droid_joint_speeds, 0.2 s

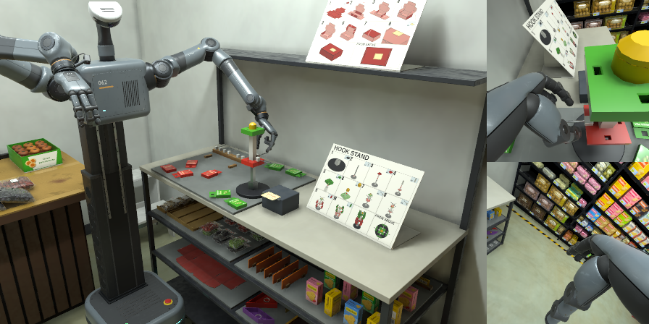R joints 1 122 16 124 99 -56 46, 524 -303 520, 0 0 -100, 100 0 0, 96, tips 17 -13 122, 29 106 123, 6 107 125, -18 107 121. L joints 38 112 -77 105 138 -18 1, 437 519 213, 1 -45 -89, -93 -34 16, 23, tips 16 -19 124, 26 -74 125, 6 -43 72, -13 -41 65. Torso joints 860. Base. Camera 1685 -734 806, -69 63 -35, 67 74 -1

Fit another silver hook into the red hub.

[0.02, -0.02, -0.01, 0.01, -0.01, -0.02, 0.00, 0.00, 0.000, 0.000, 0.000, 0.000, 0.000, 0.000, 0.000, 0.000, 0.000, 0.000, 0.000, 0.000, -0.01, 0.05, 0.04, -0.27, 0.03, -0.22, 0.16, 0.77, 0.000, 0.000, 0.000, 0.000, 0.000, 0.000, 0.000, 0.000, 0.000, 0.001, 0.004, 0.006, 0.000, 0.000, 0.000, 0.00]
